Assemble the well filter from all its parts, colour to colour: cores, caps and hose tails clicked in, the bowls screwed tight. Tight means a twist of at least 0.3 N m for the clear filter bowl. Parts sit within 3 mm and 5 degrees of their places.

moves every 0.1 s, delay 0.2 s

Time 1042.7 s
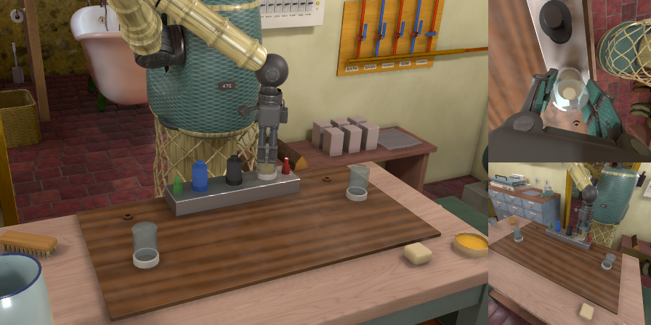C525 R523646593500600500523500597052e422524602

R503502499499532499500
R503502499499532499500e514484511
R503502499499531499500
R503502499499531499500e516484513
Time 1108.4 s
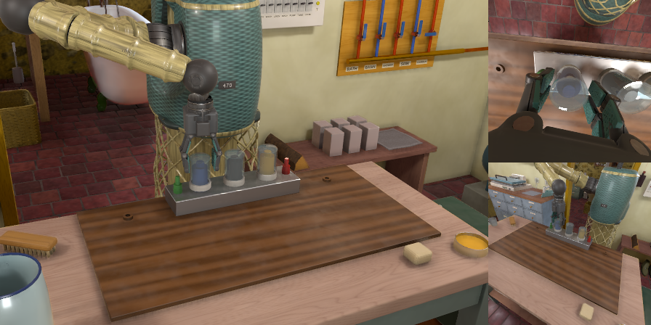C525 R479646572500600499597500522063e365558601

R500500500500472500500e498507499
R500500500500460500500
R500500500500453500500e498509498
R501500501500450500500
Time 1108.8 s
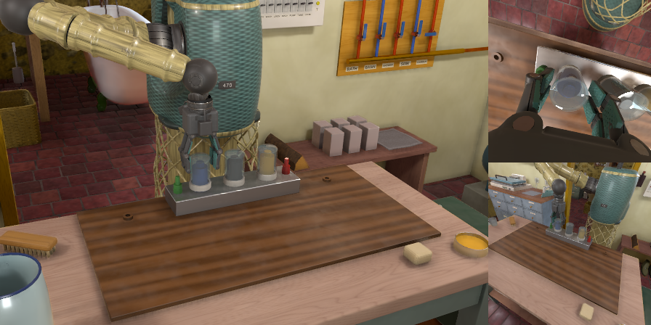C525 R478646572501600500581500559063e364559601

R501500501499449501500e498509498
R501499500499449500500
R500500500500450500500e498508499
R500500500500450500500
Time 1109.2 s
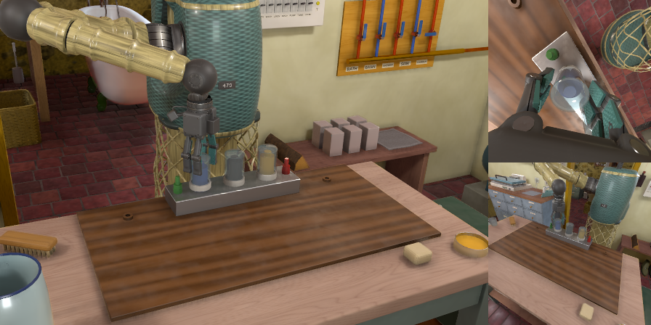C525 R479646573500600499526501597063e363563600

R500500501500450501500e499507498
R500500501500450501500
R501500500500449500500e497507499
R501499500500449500500
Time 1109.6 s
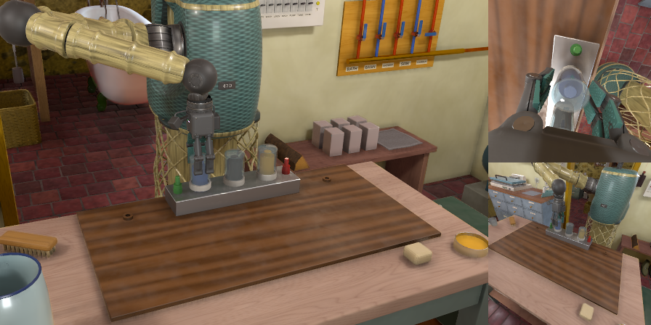C525 R478646573500600499443500582063e363566599

R500500500500449500500e498507499
R500500500500450500500
R500500500500450500500e498508499
R501499501500449500500
